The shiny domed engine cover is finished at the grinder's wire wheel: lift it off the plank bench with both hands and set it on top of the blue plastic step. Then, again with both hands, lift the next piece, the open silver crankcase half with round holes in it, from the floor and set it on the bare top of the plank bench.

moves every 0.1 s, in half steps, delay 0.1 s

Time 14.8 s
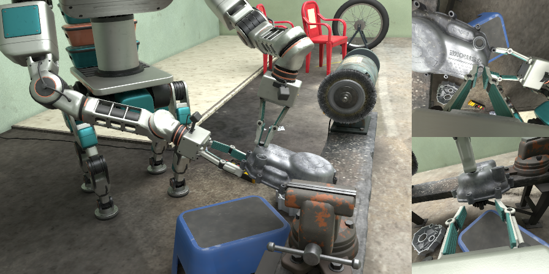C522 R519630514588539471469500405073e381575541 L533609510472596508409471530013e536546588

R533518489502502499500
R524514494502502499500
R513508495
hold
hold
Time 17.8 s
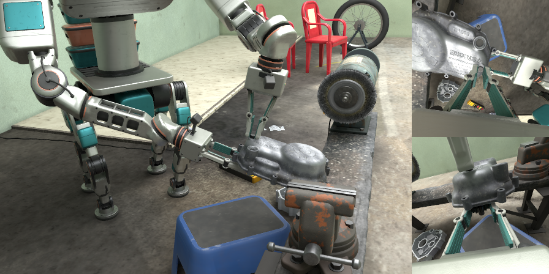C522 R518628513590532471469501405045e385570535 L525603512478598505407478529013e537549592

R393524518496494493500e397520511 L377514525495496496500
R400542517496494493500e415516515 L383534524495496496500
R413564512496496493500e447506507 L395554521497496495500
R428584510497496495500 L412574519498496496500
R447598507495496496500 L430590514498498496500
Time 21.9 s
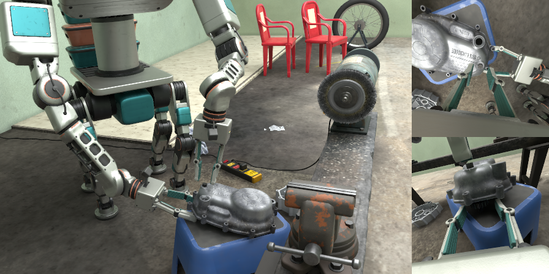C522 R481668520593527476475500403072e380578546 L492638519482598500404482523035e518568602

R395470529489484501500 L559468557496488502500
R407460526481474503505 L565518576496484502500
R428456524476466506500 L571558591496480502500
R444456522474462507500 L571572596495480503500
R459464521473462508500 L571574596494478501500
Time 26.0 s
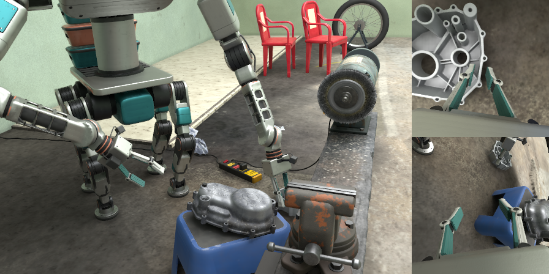C522 R444658557566572520574440470092e332563530 L566715602519594473417500444029e527580652

hold
L499500498
hold
hold
hold
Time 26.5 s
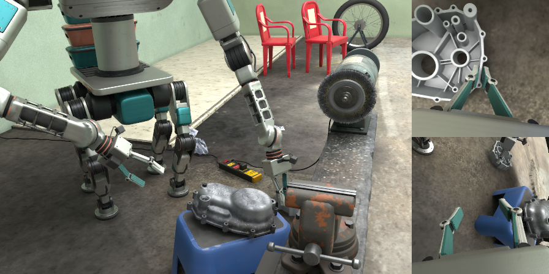C522 R444658557566572520574440470092e332563530 L566715602519594473417500444009e527580651

L477498495499508503500
L452498488497518504500
L420496480498532505500
L399494474497540504500
L386494472497546504500
L381492475497550504500
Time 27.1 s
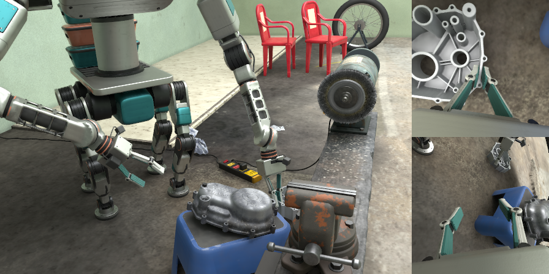C522 R444658557566572520574440470092e332563530 L556715600513595471410499456009e526580656

L384490477496550502500
L384490480496550502500
L383490483497550504500
L389492486499550503500
L390490488499550503500
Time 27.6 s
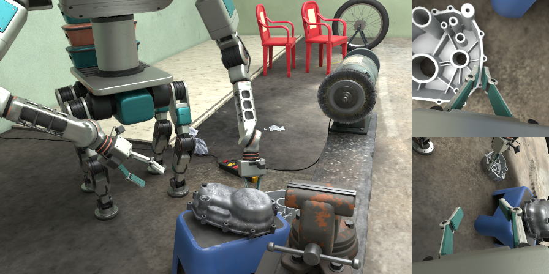C522 R444658557566572520574440470092e332563529 L532714596500595468401496489009e524580660

L395486492498550501500
L396488494499548503500
L400490496498548501500
L401494498498548501500
L399492499499548503500
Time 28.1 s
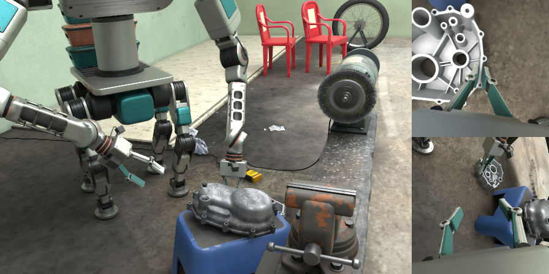C522 R444658557566572520574440470092e332563530 L510713594487595471403495525009e523581660

L402478497503544510500
L412464494509536516500
L436444492516520525500
L463432491520504532500
L487424489523490538500
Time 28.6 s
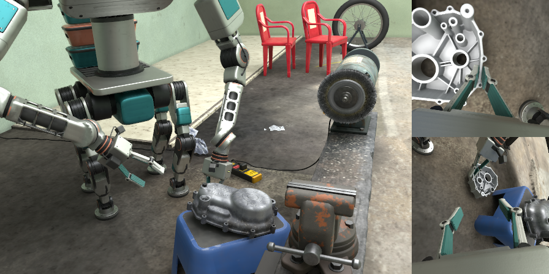C522 R444658557566572520574440470092e332563530 L490709593473594480415486551009e525580655

L496424489523486538500
L498426488523484538500
R504502503 L501428486523484538500
R521510509e512520518 L505434484521482539500
R541520521e530534529 L506438483521482539500
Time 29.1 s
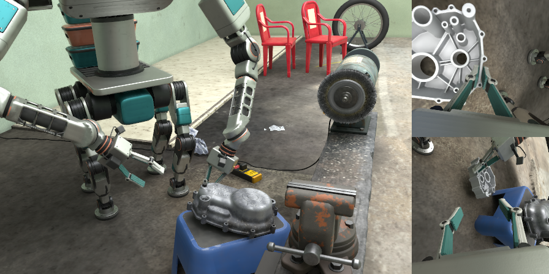C522 R444658557566572520574440470092e332563530 L488694591449586493419455538009e535576651

R569532533e556550540 L509444484520482539500
R586542539 L509448484519484538500
R599552546 L510456485515486535500
R603558546 L509464488512488530500
R603564546 L506472490509490525500
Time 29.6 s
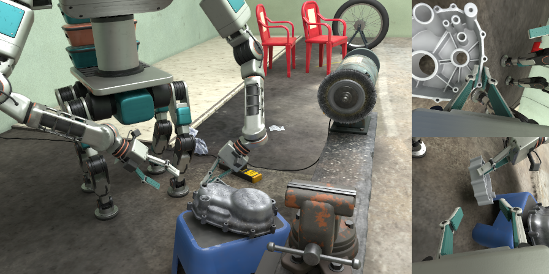C522 R458665564566572521574440470092e345572537 L490683588428569498432430521009e536575646

R598570542 L508478493506492519500
R588572536 L504486495504494511500
R577570528
R563562522
R553554517
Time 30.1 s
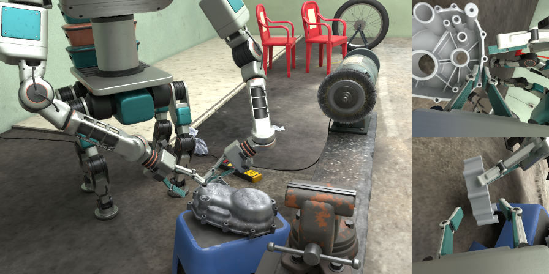C522 R478680573566572521574440470092e370579547 L491679586420560497440421513009e535576642

R540544510
R531532506
R519520501
R509508500
hold
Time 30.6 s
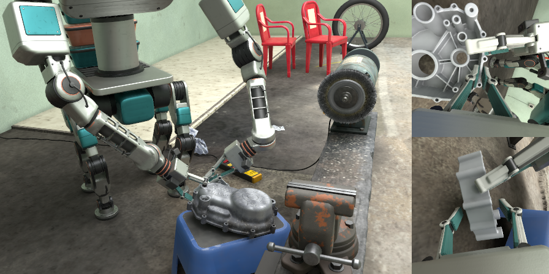C522 R487689575566572520574440470092e390577551 L491679586420560497440421513009e535576642

R497500499500500500460
R499500498500500500460
R500498500500500500460
R500498500500500500460
R500498500500500500460
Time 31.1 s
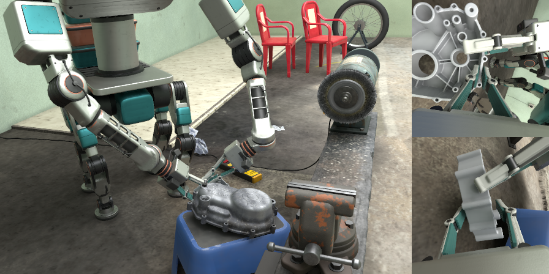C522 R487689575566572520574440470064e391577551 L491679586420560497440421513009e535576642

R503498501500500500490
R503498501499500498490
R503498501499500498490
hold
hold
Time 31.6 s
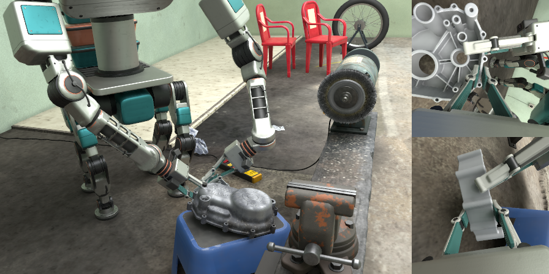C522 R487689575566572520574440470053e390577551 L491679586420560497440421513009e535575642

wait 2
R511470499500492496500 L504472500497492499500
R519442497499482494500 L508448498498484496500e549474569
R530410492497474486500 L514416497497474490500e575454603
R536392491497470479500 L518398495497472486500e582436603
R537380493498470471500 L518386495496470480500e585424599
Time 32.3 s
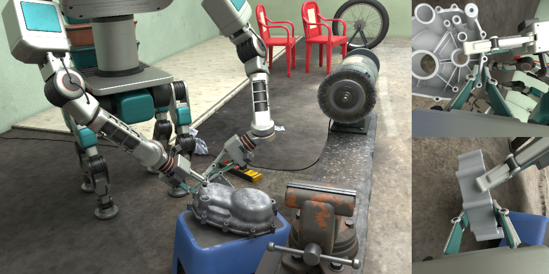C522 R489682574565572525576440477053e391573543 L492673585422562490437423509009e542572651

R541366487497472465500 L519376489495472475500
R541364484498476460500 L520374487494478469500
R541370484497480454500 L522380486497482465500
R542378481498484451500 L523390483495488462500
R539386480498488451500 L521398479497492461500
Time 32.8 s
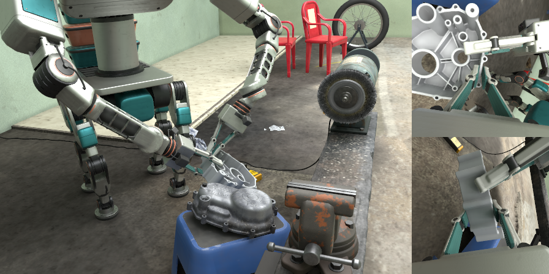C522 R497657571572559536565424493053e393560525 L496648583441577474421439497009e559554668

R545388470498494451500 L529400470496494459500
R552388462500498450500e486498492 L539400463497498461500
R562392447499504453500e492502498 L552404449497504465500
R567400435500510459500 L564412437495512471500
R570412425500518468500 L574422427496518480500
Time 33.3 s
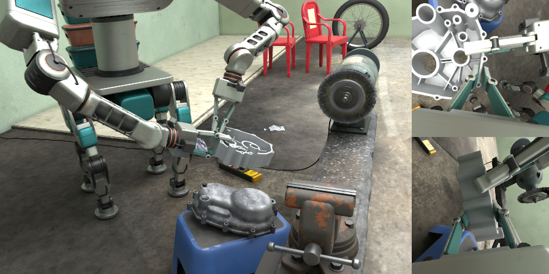C522 R507635565585534539538407498053e390557521 L503627577469590471406466495009e564548667

R573424416503524476500 L579432420498524488500
R572436412505528484500 L585442414499528494500
R573446409505532488500 L586452411500530500500
R572454407504534495500 L589460409500530504500
R573458409505536497500 L589464409499530507500
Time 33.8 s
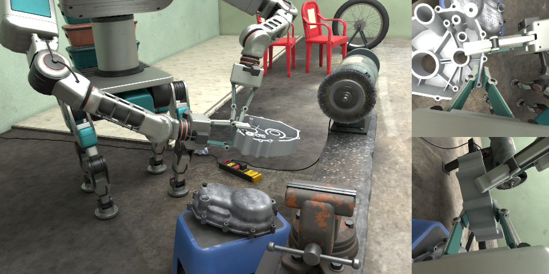C522 R523621547594525524527404493053e392558522 L520613560472593476404475513009e570542653

R573462409504536500500 L591468408500532509500
R572464412504536500500 L589472409500532509500
R571464413504536500500 L588472410500532509500
R568464417504534500500 L585472414502532508500
R563476424506532499500 L577482421502528508500
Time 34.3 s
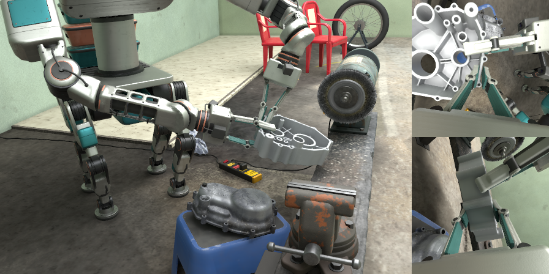C522 R539615527595532500531406484053e398565534 L540607540460591486413467535009e570540633

R555490433504528498500 L569496430501526506500
R540512453503522496500 L550518450500518504500
R526528472500514496500 L532534466499512503500
R513534491 L515540485
R504528495 L505534493
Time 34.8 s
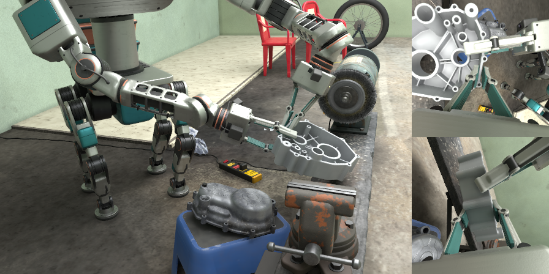C522 R550616514592536483531408475053e414562546 L554607526453588496422461550009e562537610

R501512497494502494500 L501520497499500498500
hold
hold
R499492503496500493500
R499492503
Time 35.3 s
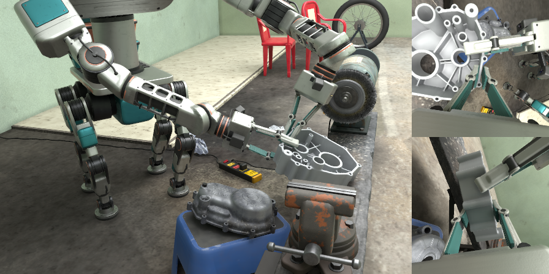C522 R551620513592536482531408475053e419557543 L555612525454588496423462551009e560539607

hold
hold
hold
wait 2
Re498500496
hold
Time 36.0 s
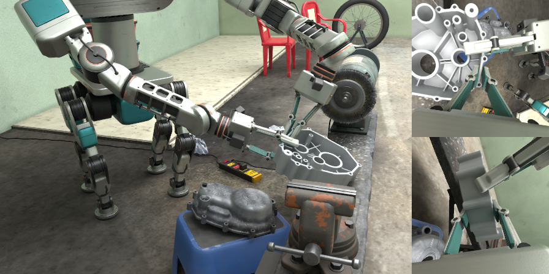C522 R551621513592535482530408475053e419557543 L555612525454589495423462551009e560539608

R499490503e500492488
Re501492486
Re502488483
Re502488483
Re502486483
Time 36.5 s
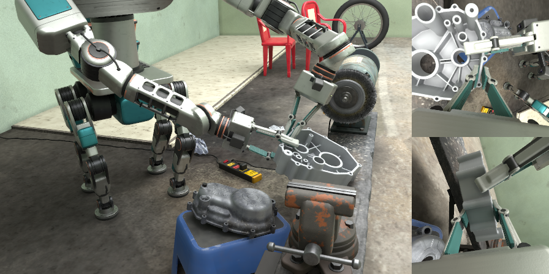C522 R551621513592535482530408475053e420555542 L555612526454589496423462551009e560539608

R498496501499500498526 L498498501
R498498501 L498502501
R492500502e493500488 L498504501
R475504505e466514471
R465496503
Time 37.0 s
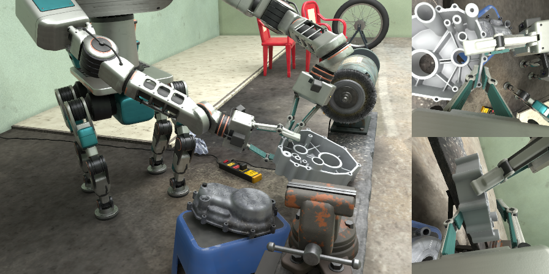C522 R551620514592534482530408475080e421552540 L554613526454589496422463551009e559539607

R458484507 L505494497
R444474510 L509498495496500497500
R425472514 L512504493494498494500
R413470516 L519514494489500488500
R409468518 L524522494487498484500
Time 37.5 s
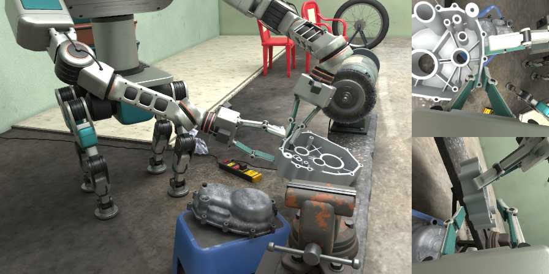C522 R539616516592534481530408476080e408553527 L555615526456590494422465552009e559540608

R417468516 L527532492482498480500
R428472515 L532536492481498478500
R442476511 L535538490480498477500
R456482511 L535538490481500478500
R472486504 L529534491482500480500
